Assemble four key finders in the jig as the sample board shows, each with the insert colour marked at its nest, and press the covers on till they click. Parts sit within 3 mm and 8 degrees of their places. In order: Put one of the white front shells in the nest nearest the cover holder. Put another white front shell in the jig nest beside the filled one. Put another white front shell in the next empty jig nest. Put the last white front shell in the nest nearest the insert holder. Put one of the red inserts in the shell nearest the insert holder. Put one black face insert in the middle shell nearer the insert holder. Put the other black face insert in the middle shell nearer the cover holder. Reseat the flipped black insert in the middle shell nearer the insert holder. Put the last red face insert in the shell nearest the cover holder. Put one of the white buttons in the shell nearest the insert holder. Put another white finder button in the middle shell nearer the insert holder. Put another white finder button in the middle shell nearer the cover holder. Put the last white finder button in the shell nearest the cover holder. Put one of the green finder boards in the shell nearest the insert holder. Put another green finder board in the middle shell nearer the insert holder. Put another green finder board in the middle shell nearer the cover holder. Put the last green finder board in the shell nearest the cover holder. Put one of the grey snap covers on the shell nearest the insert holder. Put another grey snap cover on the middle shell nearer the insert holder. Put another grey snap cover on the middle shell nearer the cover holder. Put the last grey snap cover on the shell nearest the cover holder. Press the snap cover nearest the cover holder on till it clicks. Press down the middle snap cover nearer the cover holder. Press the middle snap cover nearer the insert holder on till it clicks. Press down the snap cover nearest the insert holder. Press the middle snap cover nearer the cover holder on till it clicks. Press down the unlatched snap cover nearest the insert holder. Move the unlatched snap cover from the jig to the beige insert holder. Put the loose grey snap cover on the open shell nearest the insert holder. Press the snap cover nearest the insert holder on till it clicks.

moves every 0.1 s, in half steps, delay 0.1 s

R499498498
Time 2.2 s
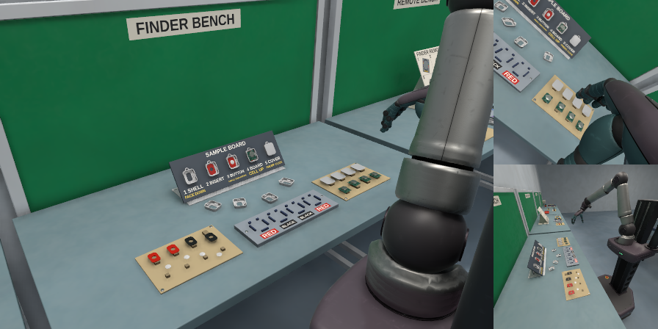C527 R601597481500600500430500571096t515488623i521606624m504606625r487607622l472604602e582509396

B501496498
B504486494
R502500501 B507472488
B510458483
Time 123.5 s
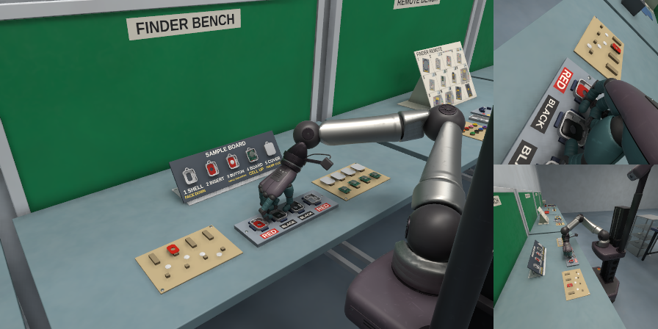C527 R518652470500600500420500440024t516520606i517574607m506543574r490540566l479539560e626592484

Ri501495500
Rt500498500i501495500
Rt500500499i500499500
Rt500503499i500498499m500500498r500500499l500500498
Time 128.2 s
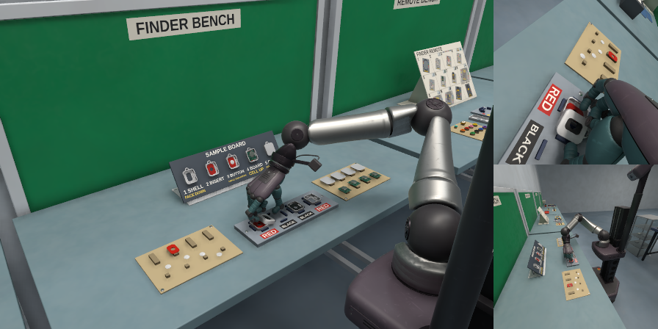C527 R510651464500600500420500440030t515516607i516578607m506544575r490540566l479539560e617588486

R510504504
R510502504
hold
hold
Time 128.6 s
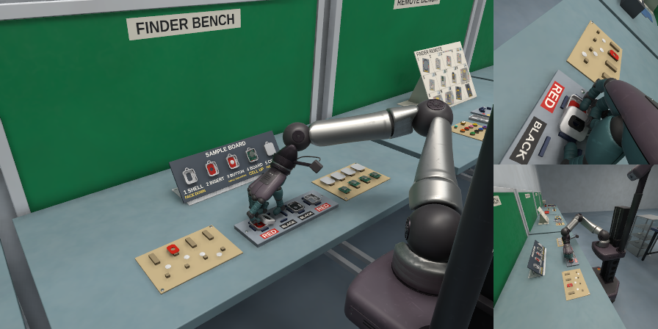C527 R511652465500600500420500440030t515516607i516578607m506544575r490540566l479539560e618589486

hold
hold
R504498501
R506498503
hold
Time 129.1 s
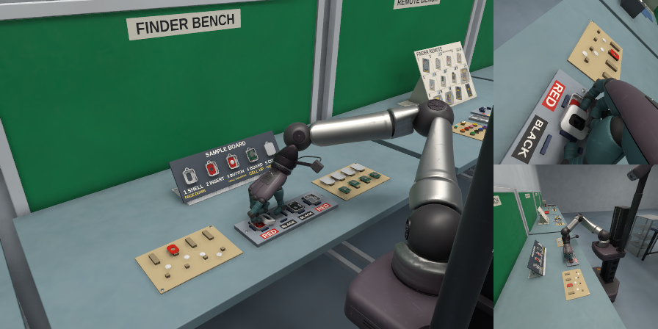C527 R511652465500600500420500440030t515516607i516578607m506544575r490540566l479539560e619589486

hold
R502500500
Ri500498501
hold
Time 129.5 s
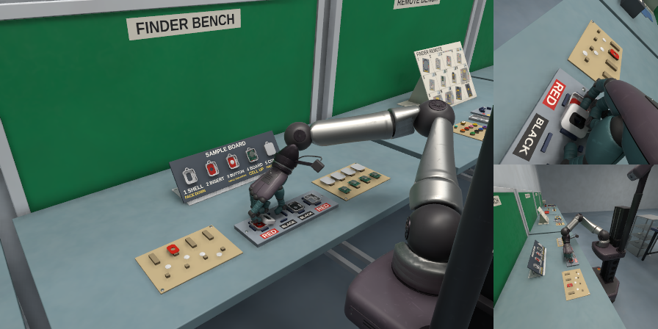C527 R512652465500600500420500440031t515516607i516579607m506544575r490540566l479539560e619589485

hold
Ri500497500
hold
R502498500
R504494501i501497499
R506492503e506506501
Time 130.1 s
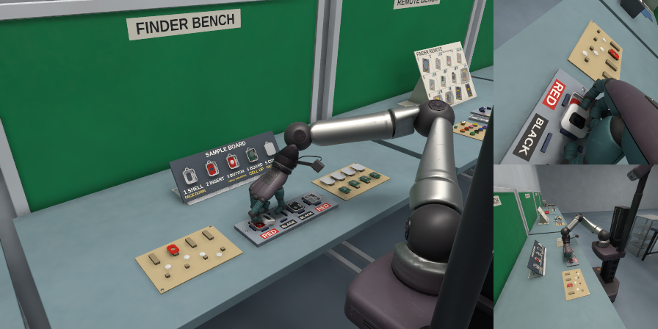C527 R511652465500600500420500440030t515516607i516579608m506544575r490540566l479539560e619589485

R506488503
R508488503i500497499
R510486504
R509486506
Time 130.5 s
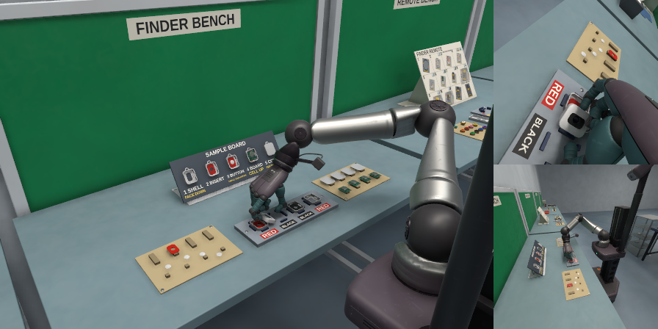C527 R512650466500600500420500440030t515516607i516578607m506544575r490540566l479539560e620590485

R509488506
Ri500497500
hold
hold
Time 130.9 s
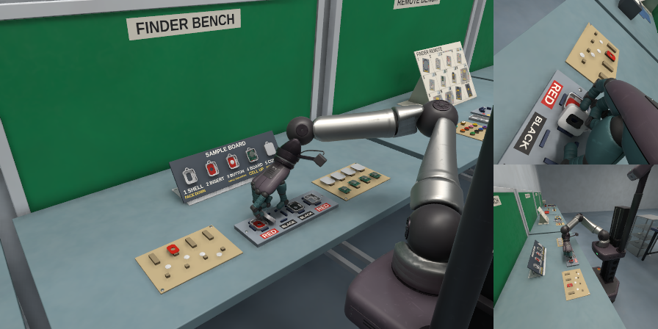C527 R513648466500600500420500440030t515516607i516578607m506544575r490540566l479539560e621589485

hold
R500504498
R497508495i500496500
R495512495
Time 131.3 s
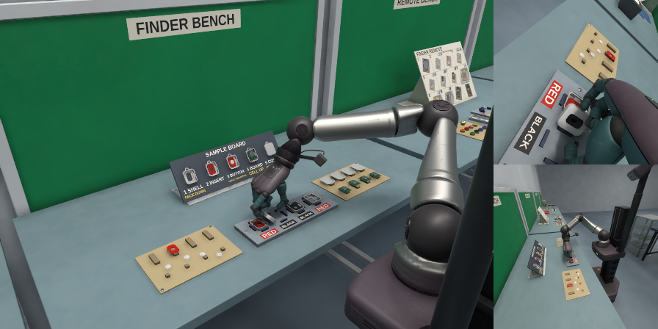C527 R513648466500600500420500440030t515516607i516578607m506544575r490540566l479539560e621589485

R495514495
R497514495
R499514496
R498512498
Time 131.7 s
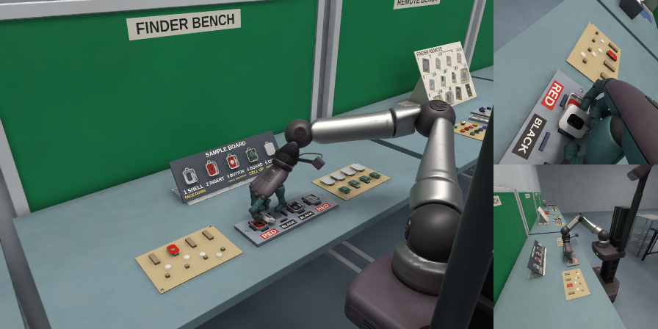C527 R512650465500600500420500440030t515516607i516577607m506544575r490540566l479539560e620589485

R498510498
R497504495
R495500493i500498501
R495488493
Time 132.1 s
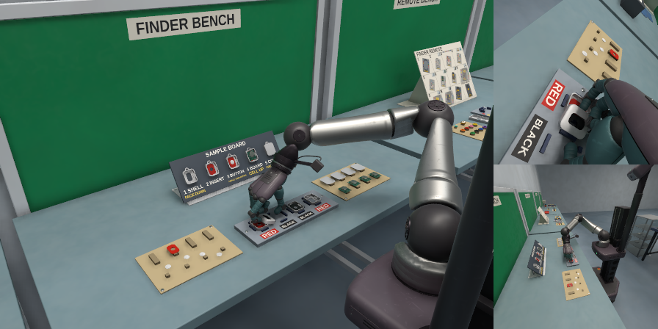C527 R511652465500600500420500440029t515516607i516577607m506544575r490540566l479539560e619590486

R497476495i500499500
R499460496
R499448496i500502500
R499450496i500502500
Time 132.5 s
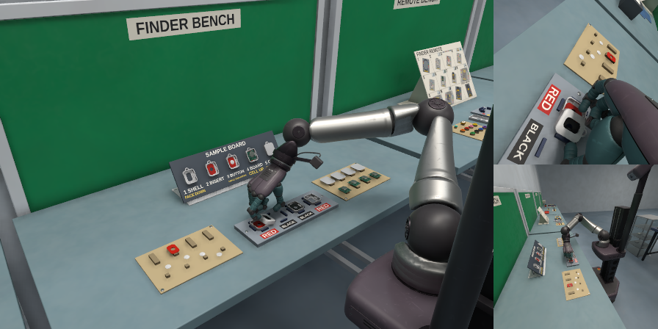C527 R510648464500600500420500440029t515516607i516575608m506544575r490540566l479539560e618588485

R498456498
R500472498
hold
hold
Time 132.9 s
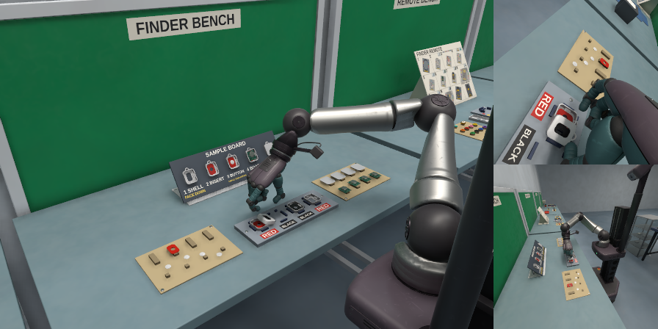C527 R510642464500600500420500440030t515516607i516577608m506544575r490540566l479539560e618585484

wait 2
R500504498
R500512498e499512506
R500526498
R500538498
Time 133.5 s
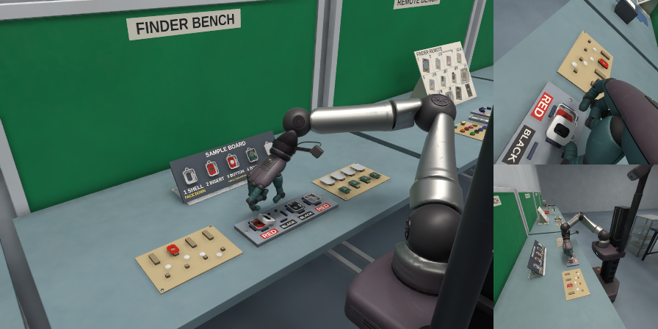C527 R510642464500600500420500440030t515516607i516577608m506544575r490540566l479539560e618585484

R500544498
R502544498
R502536500
R504526501
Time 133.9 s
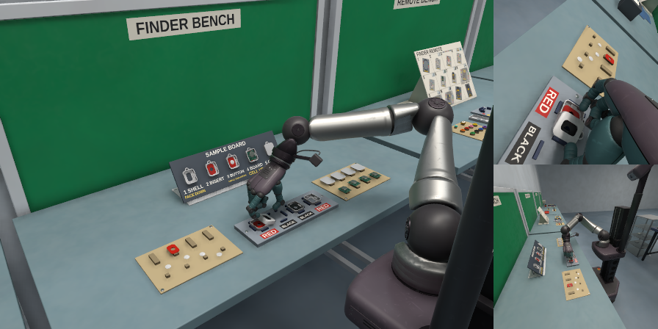C527 R510648464500600500420500440030t515516607i516577608m506544575r490540566l479539560e618588485

R508516503
R511508506
R511500506
R508496503
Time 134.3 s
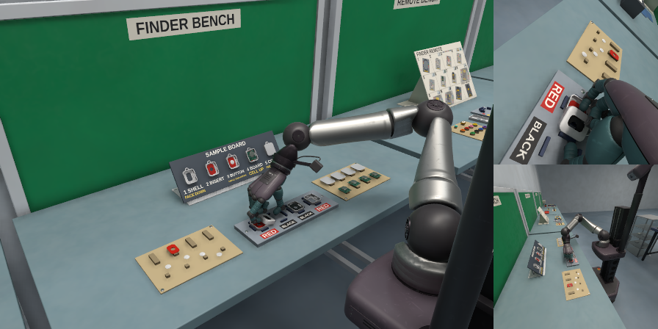C527 R511652465500600500420500440030t515516607i516577608m506544575r490540566l479539560e618589486

R506492503
R506490503
R506486503
R508484503i500499499
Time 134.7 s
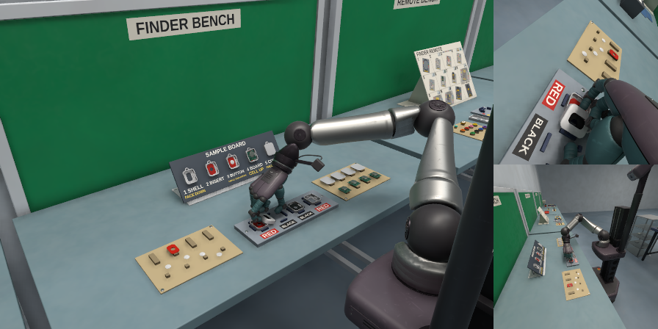C527 R512651465500600500420500440030t515516607i516579608m506544575r490540566l479539560e619589485

R509482506i500498499
R511482506
R511484508
R513486508
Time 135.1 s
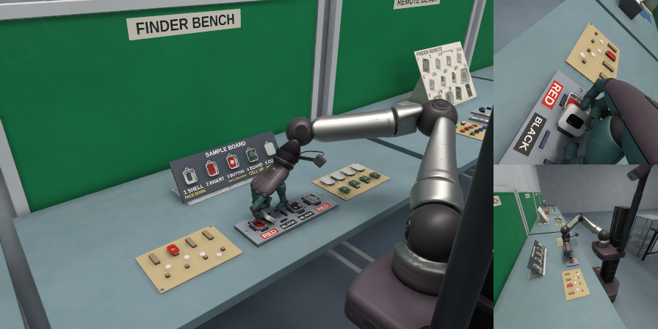C527 R513648466500600500420500440030t515516607i516579607m506544575r490540566l479539560e621588485

R513488508i500498500
R513488508
hold
Ri500499501
